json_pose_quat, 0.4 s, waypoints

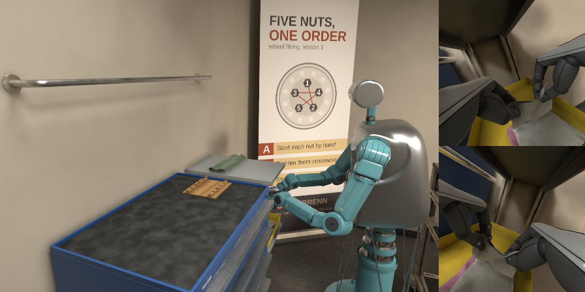R 582 -3 718, 23 43 -87, 97 0 25, 0, tips 11 44 122, 19 52 125, 3 54 125. L 581 64 718, 23 -42 -88, -97 -1 -25, 0, tips 17 -42 124, 23 -53 126, 4 -49 123. Base. Camera 181 1424 1439, 40 -88 -24, -91 -42 -1
{"right": {"position": [0.582, -0.003, 0.718], "rotation": [0.066, -0.663, -0.705, -0.242], "gripper": 0.000, "thumb": [0.011, 0.044, 0.122], "index": [0.019, 0.052, 0.125], "middle": [0.003, 0.054, 0.125]}, "left": {"position": [0.581, 0.064, 0.718], "rotation": [0.066, 0.670, -0.700, 0.238], "gripper": 0.000, "thumb": [0.017, -0.042, 0.124], "index": [0.023, -0.053, 0.126], "middle": [0.004, -0.049, 0.123]}, "base": [0.000, 0.000, 0.000]}

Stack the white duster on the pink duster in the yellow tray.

{"right": {"position": [0.578, -0.004, 0.716], "rotation": [0.069, -0.664, -0.705, -0.239], "thumb": [0.018, 0.065, 0.112], "index": [0.020, 0.034, 0.117], "middle": [0.004, 0.047, 0.121]}, "left": {"position": [0.577, 0.064, 0.716], "rotation": [0.069, 0.671, -0.700, 0.235], "thumb": [0.018, -0.067, 0.112], "index": [0.019, -0.033, 0.117], "middle": [0.004, -0.044, 0.121]}}
